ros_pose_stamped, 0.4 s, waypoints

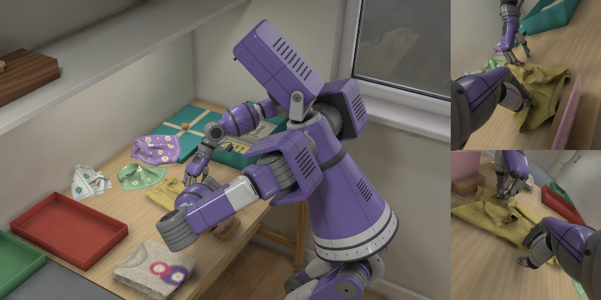R 500 -41 18, 0 0 -100, 17 98 0, 26, tips 15 26 124, 21 67 125, 4 68 125, -13 68 122. L 384 95 29, 1 0 -100, -81 58 0, 0, tips 12 -43 123, 21 -48 125, 8 -51 128, -13 -47 122. Base. Camera -459 1295 1281, 44 -70 -55, -85 -53 0
right_pose: {position: {x: 0.5002, y: -0.0411, z: 0.0175}, orientation: {x: -0.087, y: -0.996, z: 0.000, w: 0.001}}
right_gripper: {position: 0.0262}
right_thumb: {thumb_x: 0.0147, thumb_y: 0.0263, thumb_z: 0.1245}
right_index: {index_x: 0.0209, index_y: 0.0672, index_z: 0.1252}
right_middle: {middle_x: 0.0043, middle_y: 0.0677, middle_z: 0.1252}
right_ring: {ring_x: -0.0125, ring_y: 0.0679, ring_z: 0.1217}
left_pose: {position: {x: 0.3838, y: 0.0947, z: 0.0294}, orientation: {x: -0.459, y: 0.889, z: 0.000, w: 0.004}}
left_gripper: {position: 0.0000}
left_thumb: {thumb_x: 0.0124, thumb_y: -0.0434, thumb_z: 0.1233}
left_index: {index_x: 0.0214, index_y: -0.0479, index_z: 0.1249}
left_middle: {middle_x: 0.0085, middle_y: -0.0513, middle_z: 0.1277}
left_ring: {ring_x: -0.0126, ring_y: -0.0469, ring_z: 0.1216}
base: {forward: 0.0000, left: 0.0000, turn_left: 0.000}

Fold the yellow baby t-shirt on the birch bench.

right_pose: {position: {x: 0.5003, y: -0.0410, z: 0.0173}, orientation: {x: -0.087, y: -0.996, z: 0.000, w: 0.001}}
right_gripper: {position: 0.0258}
right_thumb: {thumb_x: 0.0146, thumb_y: 0.0263, thumb_z: 0.1245}
right_index: {index_x: 0.0207, index_y: 0.0672, index_z: 0.1253}
right_middle: {middle_x: 0.0042, middle_y: 0.0667, middle_z: 0.1252}
right_ring: {ring_x: -0.0125, ring_y: 0.0680, ring_z: 0.1217}
left_pose: {position: {x: 0.3848, y: 0.0804, z: 0.0388}, orientation: {x: -0.459, y: 0.889, z: 0.000, w: 0.004}}
left_thumb: {thumb_x: 0.0188, thumb_y: -0.0732, thumb_z: 0.1072}
left_index: {index_x: 0.0184, index_y: -0.0292, index_z: 0.1156}
left_middle: {middle_x: 0.0047, middle_y: -0.0381, middle_z: 0.1202}
left_ring: {ring_x: -0.0126, ring_y: -0.0476, ring_z: 0.1216}
base: {forward: 0.0001, left: 0.0000, turn_left: 0.000}
